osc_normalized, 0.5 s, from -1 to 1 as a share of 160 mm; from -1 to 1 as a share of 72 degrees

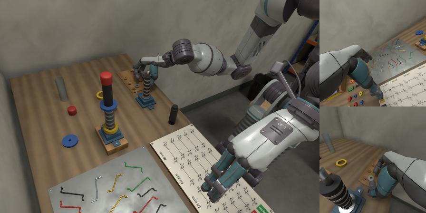R 458 -461 32, 44 4 -90, 18 -98 4, 19, tips 24 31 133, 26 85 135, 8 54 93. L 584 143 256, 0 0 -100, -100 0 0, 119, tips 21 13 152, 30 -130 154, 6 -130 154. Base. Camera 874 216 644, -46 -56 -69, -83 55 11

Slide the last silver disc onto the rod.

[0.100, -0.061, -0.187, 0.001, 0.002, -0.006, 0.68, 0.000, 0.000, 0.000, 0.000, 0.000, 0.000, 0.000, 0.000, 0.000, 0.000, 0.000, 0.000, 0.000, 0.000, 0.000, -1.00, 0.000, 0.000, 0.000, 0.000, 0.000, 0.000, 0.000, 0.000, 0.000, 0.000, 0.000, 0.000]
